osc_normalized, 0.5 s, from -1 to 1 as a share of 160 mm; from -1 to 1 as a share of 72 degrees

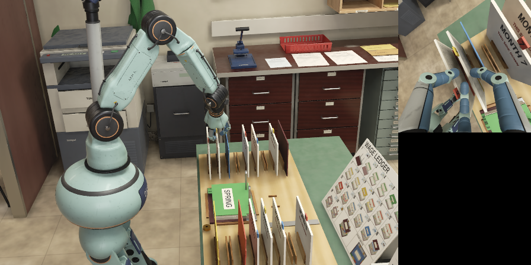R 399 255 187, 1 50 -86, 49 -75 -43, 25, tips 0 -20 146, 17 10 147, -18 10 147. Base. Camera 309 -1528 1058, 1 90 -44, 100 -4 -5

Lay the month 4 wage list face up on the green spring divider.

[-0.002, 0.007, -0.206, 0.000, 0.000, 0.000, 0.88, 0.000, 0.052, -0.023, -0.073, -0.044, -0.033, 0.073, -0.040, -0.033, 0.000, 0.000, 0.000]
